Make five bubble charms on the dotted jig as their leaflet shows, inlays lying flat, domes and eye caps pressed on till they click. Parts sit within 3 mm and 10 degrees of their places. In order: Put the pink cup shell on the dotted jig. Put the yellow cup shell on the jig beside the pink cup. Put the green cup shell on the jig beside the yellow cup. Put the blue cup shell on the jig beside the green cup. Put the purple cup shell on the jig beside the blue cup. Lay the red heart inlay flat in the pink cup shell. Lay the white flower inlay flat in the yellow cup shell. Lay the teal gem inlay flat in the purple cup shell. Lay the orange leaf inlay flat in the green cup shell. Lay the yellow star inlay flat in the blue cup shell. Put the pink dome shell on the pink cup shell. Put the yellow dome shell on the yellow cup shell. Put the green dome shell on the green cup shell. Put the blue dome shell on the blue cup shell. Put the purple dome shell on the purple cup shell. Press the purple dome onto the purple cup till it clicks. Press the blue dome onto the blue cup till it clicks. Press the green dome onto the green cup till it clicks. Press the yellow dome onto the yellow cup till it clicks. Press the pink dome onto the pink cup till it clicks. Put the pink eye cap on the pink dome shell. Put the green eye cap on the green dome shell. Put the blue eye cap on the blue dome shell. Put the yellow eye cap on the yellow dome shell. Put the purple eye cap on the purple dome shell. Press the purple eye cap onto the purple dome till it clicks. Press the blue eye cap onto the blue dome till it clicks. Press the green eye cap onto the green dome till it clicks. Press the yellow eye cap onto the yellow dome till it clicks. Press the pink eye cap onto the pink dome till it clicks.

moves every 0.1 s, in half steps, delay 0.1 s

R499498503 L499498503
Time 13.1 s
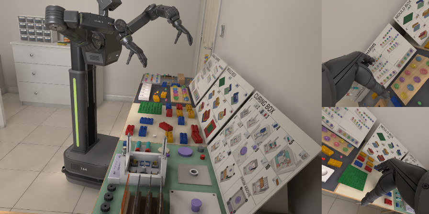C521 R472565573500600500597500475081t513490603i518589604m503590605r489590602l476588586e378514552 L539543659500600500403500525080t513510603i518411604m503410605r489410602l476412586e484500735

Lm500501500
Li498500500m500516499r500509501l500502501
Li497500500m500537488r500536496l502520506
Li496500500m501547468r502553473l505545497
Li497500500m502534463r502543457l506551473
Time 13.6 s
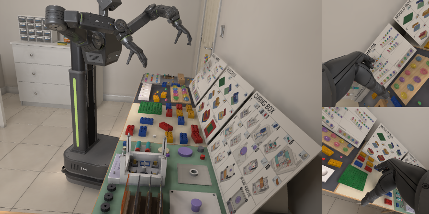C521 R472565573500600500597500475081t513490603i518589604m503590605r489590602l476588586e378514552 L539543659500600500403500525073t513510603i515411604m503439599r489435601l478425591e484500735

Lr502519463l503531461
Ll501510471
Lm500501495l500500487
Lm500500496r500499496l501500495
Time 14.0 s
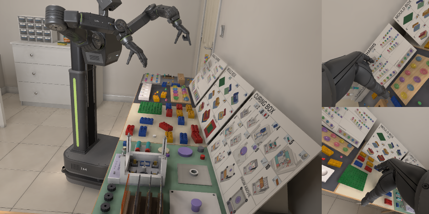C521 R472565573500600500597500475081t513490603i518589604m503590605r489590602l476588586e378514552 L539543659500600500403500525061t513511603i513411604m505463566r491467559l482468554e484500735

L499504509t500494501i500505501
L499512520500502500500t500489501i500511501
L503526540500506500500t500488501i500511501r500500499
L505540562500508500500t500488500i500512500
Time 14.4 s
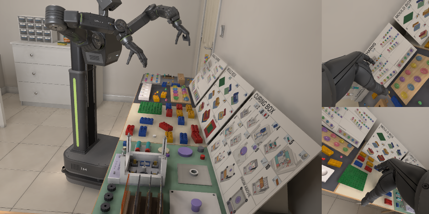C521 R472565573500600500597500475081t513490603i518589604m503590605r489590602l476588586e378514552 L539544661500600500403500525048t513502604i513420605m505463563r491466556l482468550e484501736

L509554584500512500500t500498500i500503500
L512568603500514500500t500486500i500515500m500500498r500500498l500499499e492546595
L512576613500516500500t500496500i500503500m500500499r500500499l500499500e488554601
L514580619498516501500t500497500i500502500m500500501e482560603
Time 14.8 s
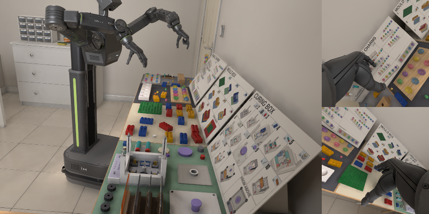C521 R472565573500600500597500475081t513490603i518589604m503590605r489590602l476588586e378514552 L540553673500600500405500531030t513491605i513432606m505463562r491466555l482467549e484505746

L512580620500516500500t500501500m500500501r500500501l500500501
L513582622500516500500
L512582620500516500500
L513582622500516500500e467584586
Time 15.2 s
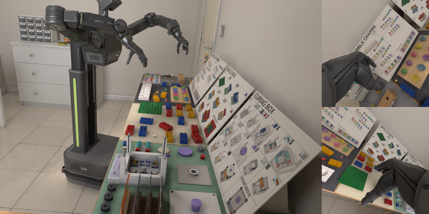C521 R472565573500600500597500475081t513490603i518589604m503590605r489590602l476588586e378514552 L543565691500600500408500539031t513490605i513431605m505463562r492466556l482467550e481515762

L512582620500516500500e464586578
L515582621500516500500e459582572
L514580617500516500500e461570558
L513576611500514500500e459562550
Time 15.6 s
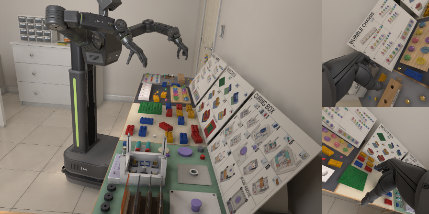C521 R472565573500600500597500475081t513490603i518589604m503590605r489590602l476588586e378514552 L545577709500600500412500547031t513490605i513431605m505463562r492466556l482467550e475528775

L510566597500512500500e466554539
L507550579500510500500e471546531
L504534554
L502518532502504499500
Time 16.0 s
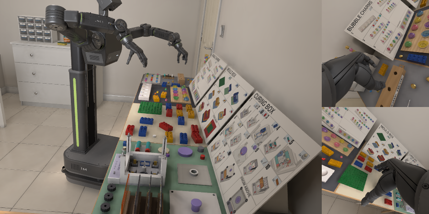C521 R472565573500600500597500475081t513490603i518589604m503590605r489590602l476588586e378515552 L547587723500600499415500553031t513490605i513431605m505463562r492466556l482467550e470537782

hold
hold
L498500501
hold
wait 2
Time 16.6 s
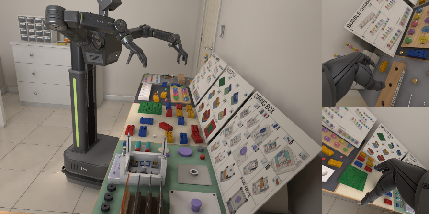C521 R472565573500600500597500475081t513490603i518589604m503590605r489590602l476588586e379514552 L547589726500600500416500554031t513490605i513431605m505463562r492466556l482467550e468539783

hold
L497498499
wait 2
L496498500
B500495501
B499488503
B499479505
B498472507
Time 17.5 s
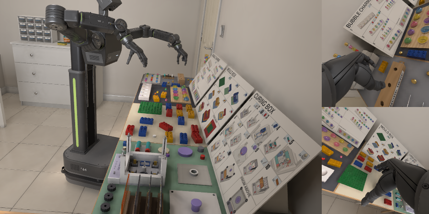C521 R472565572500600500597500475081t513490603i518589604m503590605r489590602l476588586e378514550 L547589725500600500416500554031t513490605i513431605m505463562r492466556l482467550e467539782

B498464509
B497456511
B497449513
B497443514
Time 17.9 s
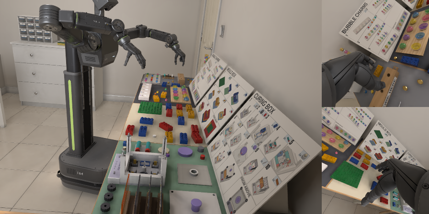C521 R470565560500600500597500478081t513490603i518589604m503590605r489590602l476588586e377515536 L541589715500600500414500552031t513490605i513431605m505463562r492466556l482467550e460539770

B497438515
R497500497 B497434516
L499498498 B497430518
B497427518
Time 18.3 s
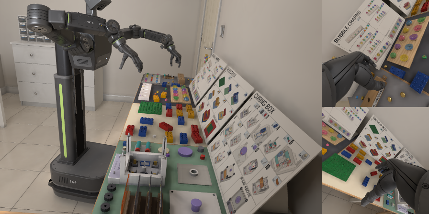C521 R467565540500600500598500482081t513490603i518589604m503590605r489590602l476588586e376514512 L532589697500600500412500548031t513490605i513431605m505463562r492466556l482467550e449539749

B497426519
B496425518
B496425519
B496426518
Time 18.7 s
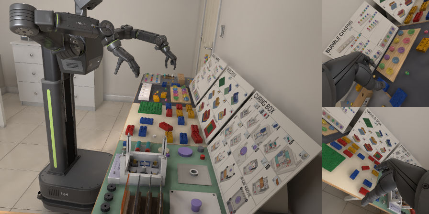C521 R466565515500600500599500487081t513490603i518589604m503590605r489590602l476588586e376514482 L522589675500600500410500543031t513490605i513431605m505463562r492466556l482467550e436539723

B497429518
B497432517
B497436516
B497441515
